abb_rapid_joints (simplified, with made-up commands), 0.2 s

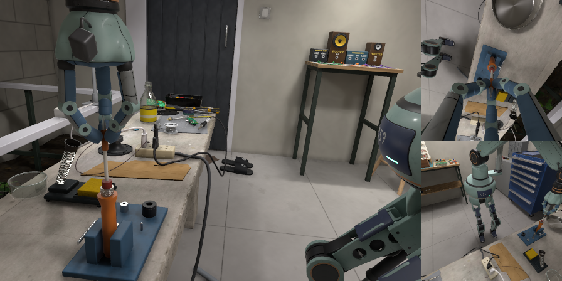R joints -27 46 76 -7 50 37, 515 269 215, -1 -2 -100, 99 -11 -1, 4, tips 0 -11 146, 9 5 146, -9 4 146. Torso joints 236. Base. Camera 307 618 336, 16 -94 -31, -98 -19 6
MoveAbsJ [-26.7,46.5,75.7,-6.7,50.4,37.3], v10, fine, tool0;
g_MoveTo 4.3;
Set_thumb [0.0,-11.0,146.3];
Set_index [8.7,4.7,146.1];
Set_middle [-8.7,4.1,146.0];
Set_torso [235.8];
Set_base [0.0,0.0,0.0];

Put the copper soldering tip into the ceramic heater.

MoveAbsJ [-26.7,47.0,75.7,-6.8,49.9,37.3], v30, fine, tool0;
g_MoveTo 0.0;
Set_thumb [0.0,-5.6,143.8];
Set_index [4.3,1.1,143.7];
Set_middle [-4.9,0.4,143.6];
